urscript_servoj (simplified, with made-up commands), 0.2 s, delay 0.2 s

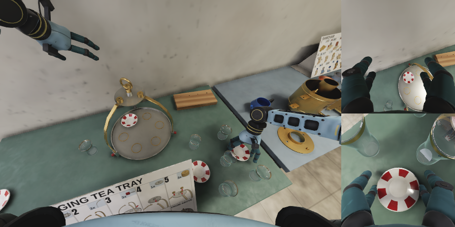R joints 87 63 -124 91 107 -71 -50, 354 -343 23, -40 14 -91, 34 94 0, 108, tips 19 -62 131, 19 62 131, -19 53 133, -19 -53 133. L joints 101 68 -77 103 76 -79 125, 580 330 409, 64 1 -76, 0 -100 0, 108, tips 18 62 131, 19 -62 131, -19 -59 131, -19 59 132. Torso joints 681. Base. Head 0 52. Camera 128 0 634, 61 0 -79, 0 -100 0
right: servoj([1.5172, 1.1032, -2.1592, 1.5969, 1.8630, -1.2472, -0.8720])
right: rq_move(9)
right: set_thumb([0.019, -0.062, 0.131])
right: set_index([0.019, 0.062, 0.131])
right: set_middle([-0.019, 0.053, 0.133])
right: set_ring([-0.019, -0.053, 0.133])
left: servoj([1.7661, 1.1782, -1.3398, 1.7948, 1.3249, -1.3832, 2.1889])
left: rq_move(9)
left: set_thumb([0.018, 0.062, 0.131])
left: set_index([0.019, -0.062, 0.131])
left: set_middle([-0.019, -0.059, 0.131])
left: set_ring([-0.019, 0.059, 0.132])
set_torso([0.681])
set_base([0.000, 0.000, 0.0000])
set_head([-0.0008, 0.9090])

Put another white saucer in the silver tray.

right: servoj([1.5681, 1.1483, -2.1441, 1.6524, 1.8530, -1.3043, -0.8483])
right: rq_move(8)
right: set_middle([-0.019, 0.037, 0.135])
right: set_ring([-0.019, -0.037, 0.135])
left: servoj([1.7662, 1.1790, -1.3397, 1.7958, 1.3251, -1.3833, 2.1891])
set_base([0.000, 0.000, -0.0007])
